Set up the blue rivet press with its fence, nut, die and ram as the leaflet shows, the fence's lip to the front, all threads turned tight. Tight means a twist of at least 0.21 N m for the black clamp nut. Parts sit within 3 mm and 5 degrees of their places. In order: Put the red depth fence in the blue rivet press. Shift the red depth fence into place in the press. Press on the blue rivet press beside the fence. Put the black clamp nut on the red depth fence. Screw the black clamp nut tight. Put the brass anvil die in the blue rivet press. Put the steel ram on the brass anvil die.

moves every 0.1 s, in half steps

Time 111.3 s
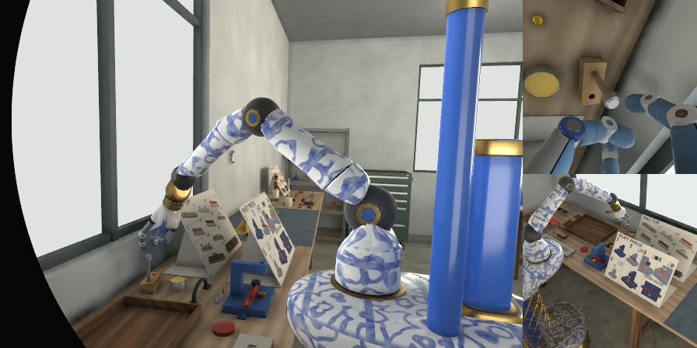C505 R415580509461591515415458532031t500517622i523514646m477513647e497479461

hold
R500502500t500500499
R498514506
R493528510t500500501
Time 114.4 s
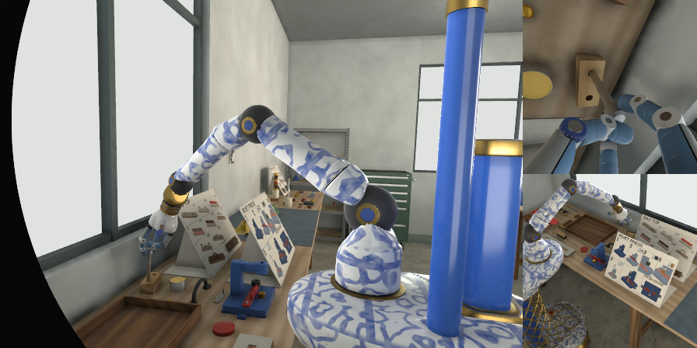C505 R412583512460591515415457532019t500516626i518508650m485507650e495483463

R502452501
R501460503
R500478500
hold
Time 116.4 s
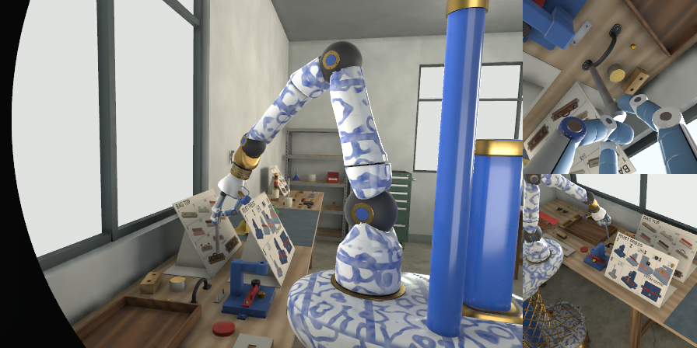C505 R467555501462591516408462497019t500516626i518508650m485506650e543449446

R604472486485472500500
R600476487481470503500
R588484488483474504500
R575494489487482501500
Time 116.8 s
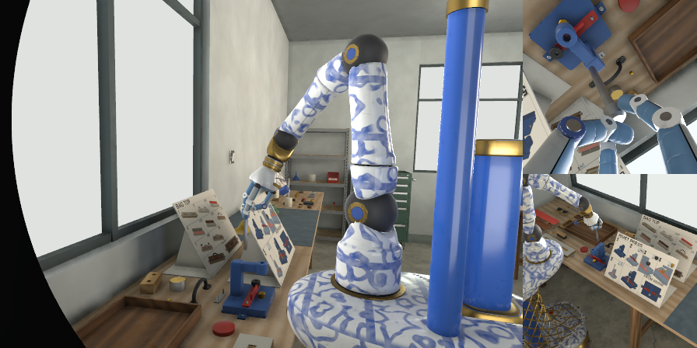C505 R491549496458591496411458482019t500516626i518508650m485506649e554447440

R554508491492490499500
R538518493
R525516498496498498500
R516510498
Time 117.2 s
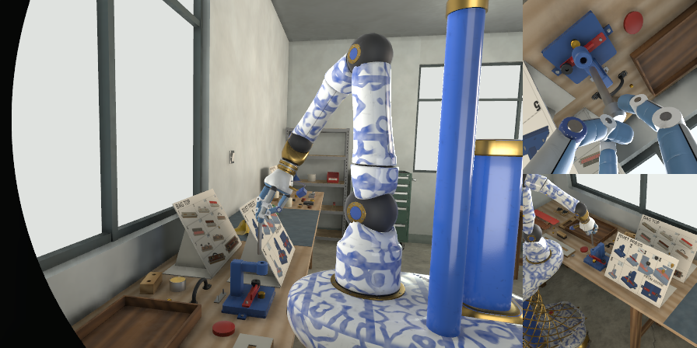C505 R501551494459591490412457479019t500516626i518508650m485506649e555447440

hold
hold
hold
R507508499503500499500
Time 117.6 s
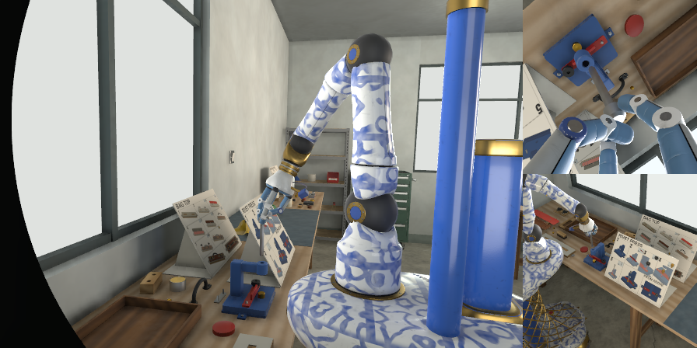C505 R501552494459591490412458479019t500516626i518508650m485506649e555447440

R513516499
R511514500
R504512502
R499512502
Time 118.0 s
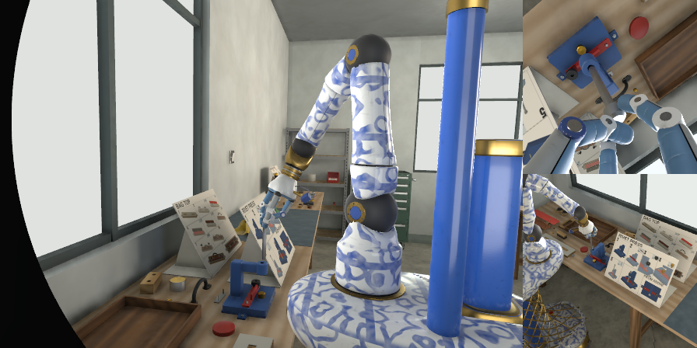C505 R503555494459591491412458479019t500516626i518508650m485506649e554447441

R498512504
R497508503
R497504501
R498504499
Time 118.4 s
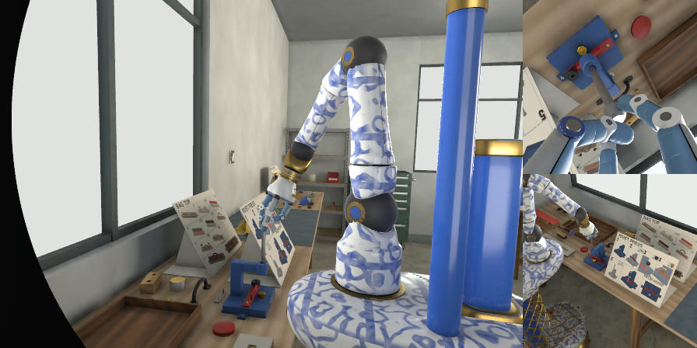C505 R503557495459591491412458479019t500516626i518508650m485506649e553447443

R497504501
R497504501
R499502502
R500502500
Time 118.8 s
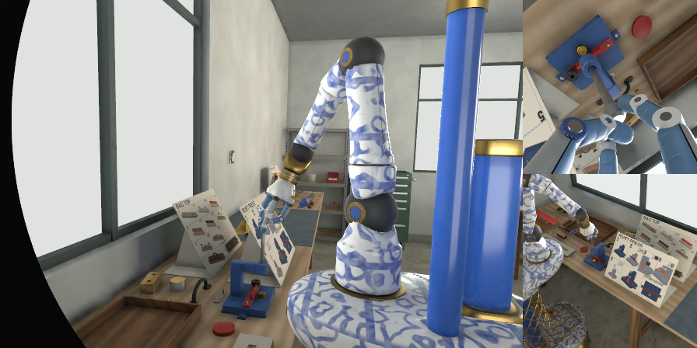C505 R502558495459591491412458479019t500516626i518508650m485506649e552447444

R500504500
R500504500
R500502500
R500502500
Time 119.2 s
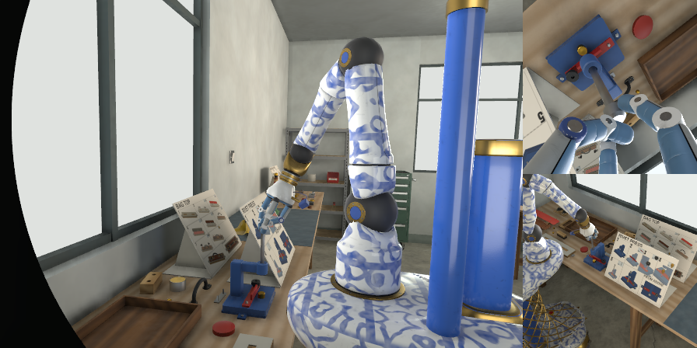C505 R502559495459591491412458479019t500516626i518508650m485506649e552447445

hold
hold
hold
R500502500
R501506498
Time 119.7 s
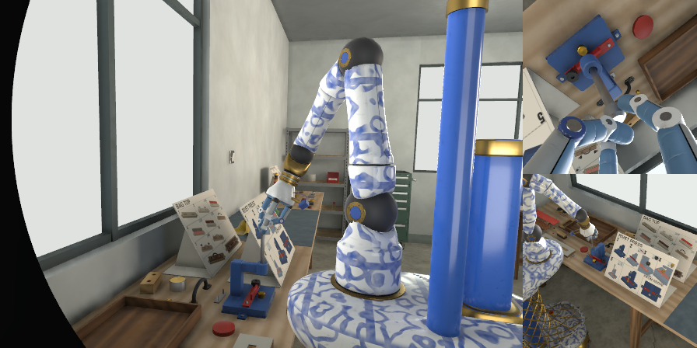C505 R502560495459591491412458479019t500516626i518508650m485506649e552447445

R501516498502500501500
R500528500
R499536502
R500544500
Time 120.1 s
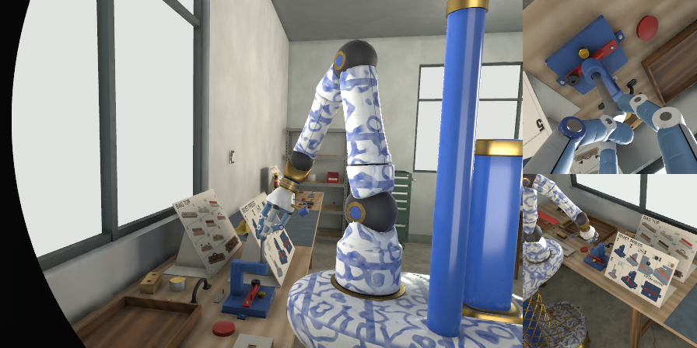C505 R502566495459591491412458478019t500516626i518508650m485506650e549448449

R500546500
R500544500
R500540500
R500536500
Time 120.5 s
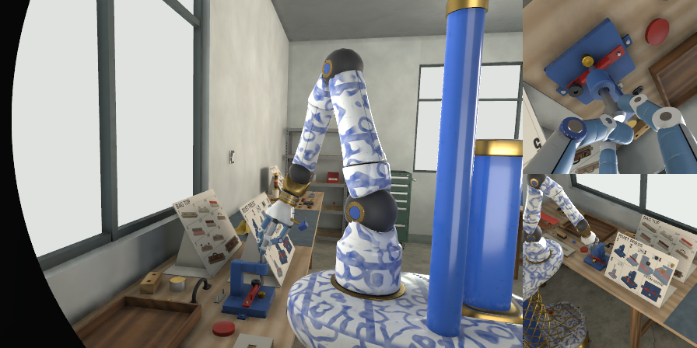C505 R502576495459591491412458478019t500516626i518508650m485506649e544451457

R500526500
R500514500
R502506501
hold
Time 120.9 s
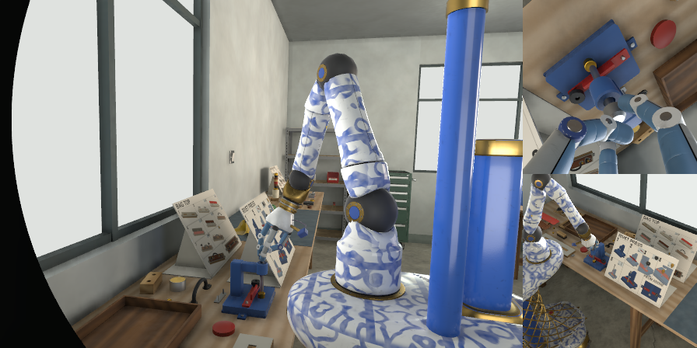C505 R502580494459591492412458478019t500516626i518508650m485506649e542452460

hold
hold
R499500502
R500502500
R500504500
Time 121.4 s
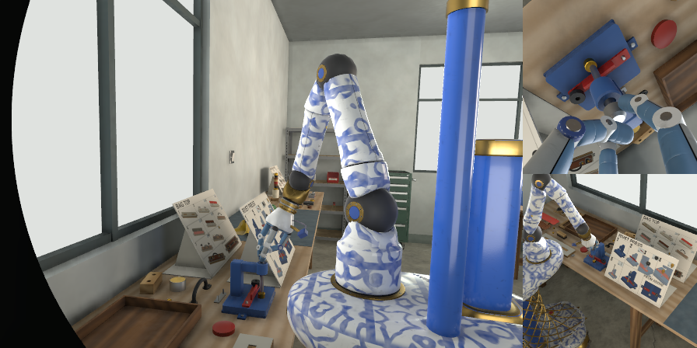C505 R502580494459591492412458478019t500516626i518508650m485506649e542452460

R498504499
R498502499
R500500500
hold
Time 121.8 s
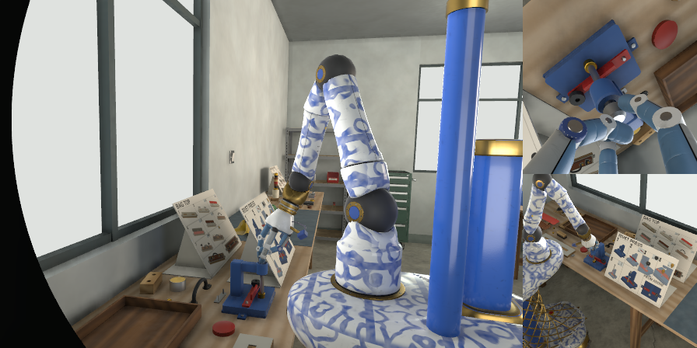C505 R502581494459591492412458478019t500516626i518508650m485506649e541453461

hold
Rt500499499i506504500m495503499
Ri505503499
Rt500499499i505503499m495503499
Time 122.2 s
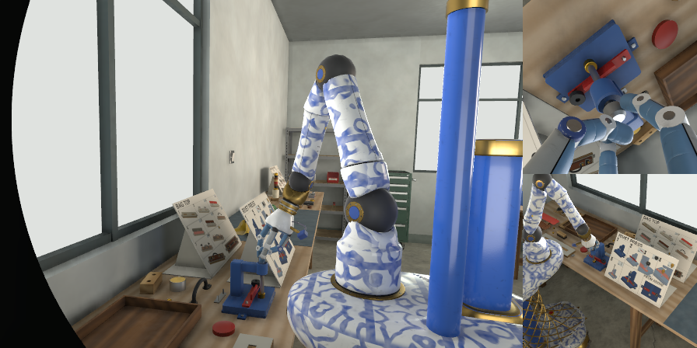C505 R502581494459591492412458478021t500516625i520509650m484507649e541453461

R500500500t500501498i506503499m494504499
Rt500501497i505504499m495504499
Rt500501497i505504499m495505499
Rt500501497i505505498m495505499
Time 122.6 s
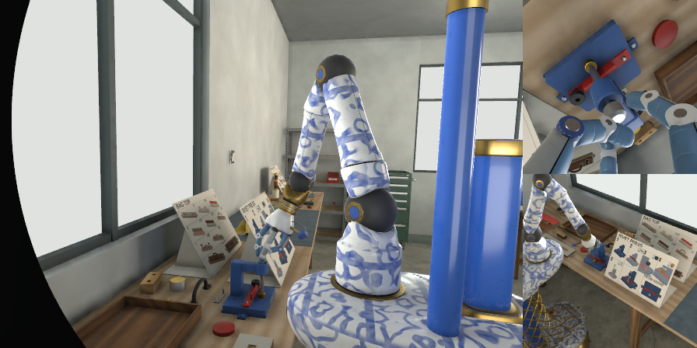C505 R502581494459591492412458478032t500516622i527514648m477512647e541453461

Ri505504499m494505499
Ri505504499m493505500
Rt500500501m493504500
hold
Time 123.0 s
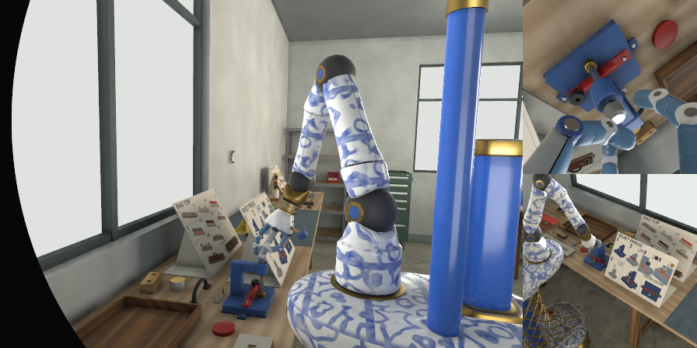C505 R502581494459591492412458478043t500517621i532518647m470517647e541453461

hold
R502494501t500500498m499501500
R504484502
R508470501
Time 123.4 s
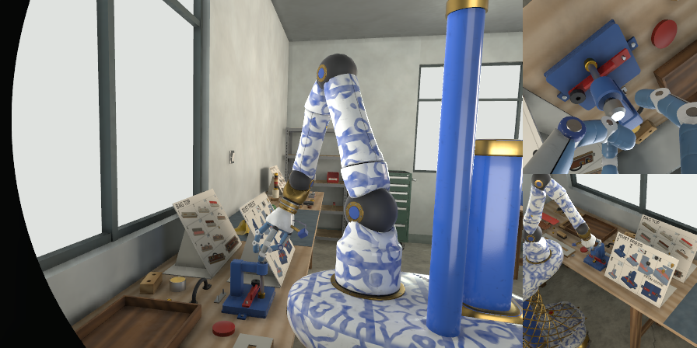C505 R502579495459591492412458478046t500517620i533519647m467519647e542452460

R513458501t500500498
R514444502
R514432502
R513424501
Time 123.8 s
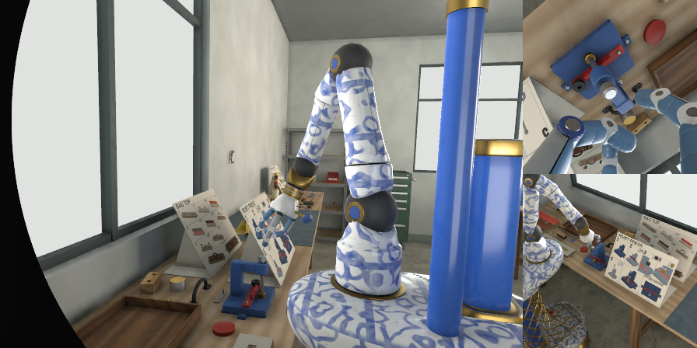C505 R505567495459591492412458478046t500517618i533519647m467519647e549448449

R511426500
R508444501499500497500t500500501
R506466502
R501484503t500500501
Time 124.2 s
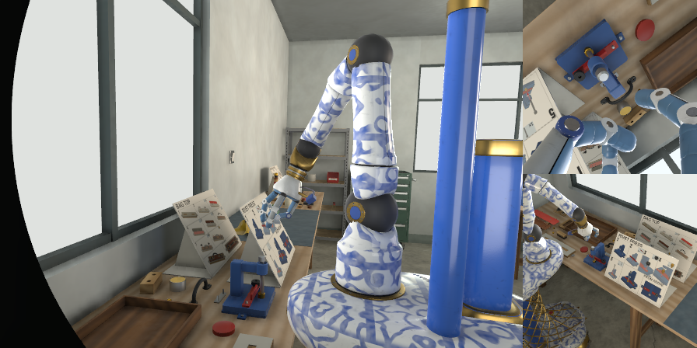C505 R507555495460591492411459478046t500517619i533519647m467519647e555447441

Rt500500502
hold
Rt500500502
hold
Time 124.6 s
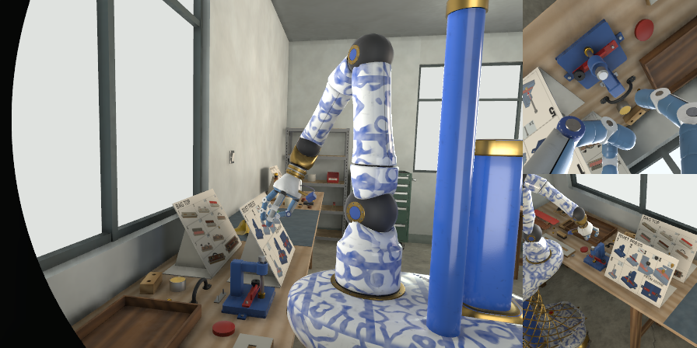C505 R507554496460591492411459479046t500517621i533519647m467519647e555447440

Rt500500498
Rt500500498
hold
Rt500500498
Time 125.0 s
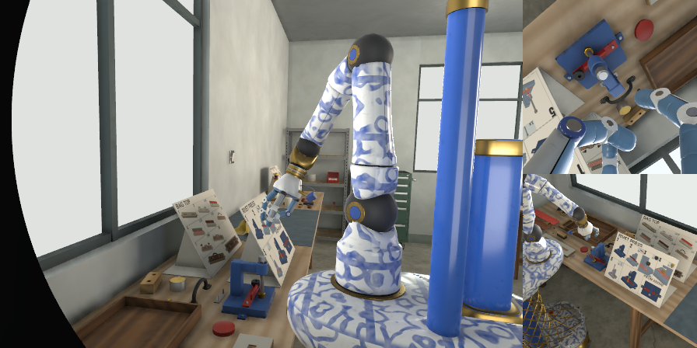C505 R507554495460591492411459479046t500517619i533519647m467519647e555447440

hold
Rt500500499
hold
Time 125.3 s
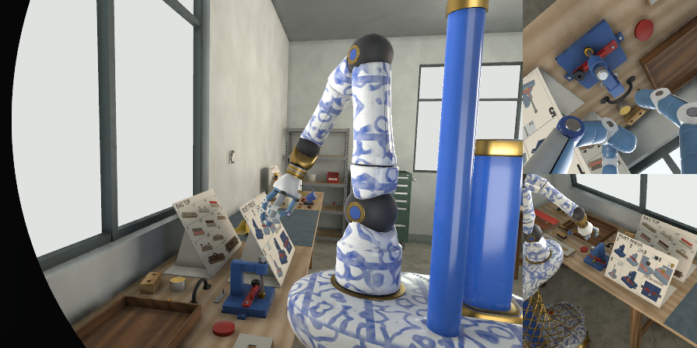C505 R507554495460591492411459479046t500517618i533519647m467519647e555447440

hold
Rt500500501
hold
Rt500500502
hold
Rt500500502
hold
hold
Rt500500498
hold
hold
Rt500500498
Rt500500499
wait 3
Rt500500501
hold
Rt500500502
hold
Rt500500502
done
